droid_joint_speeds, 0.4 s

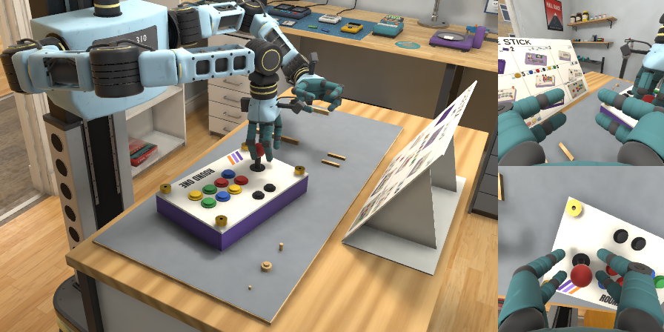R joints 102 -1 -97 68 -80 85 -42, 496 77 120, 8 2 -100, 35 -94 1, 44, tips 18 -30 131, 19 30 131, -19 30 131, -19 -30 131. L joints 100 93 -118 118 -147 -17 -44, 529 269 178, 78 -63 -7, -63 -78 0, 39, tips 18 28 112, 19 -28 112, -19 -27 112, -19 27 112. Torso joints 653. Base. Camera 1082 -743 679, -52 68 -52, 78 63 3

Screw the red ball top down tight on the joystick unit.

[-0.12, 0.00, 0.16, -0.02, 0.01, 0.06, -2.15, 0.61, 0.000, 0.000, 0.000, 0.000, 0.000, 0.000, 0.000, 0.000, 0.000, 0.000, 0.000, 0.000, 0.00, 0.00, 0.00, 0.00, 0.00, 0.00, 0.00, 0.65, 0.000, 0.000, 0.000, 0.000, 0.000, 0.000, 0.000, 0.000, 0.000, 0.000, 0.000, 0.000, 0.000, 0.000, 0.000, 0.000]
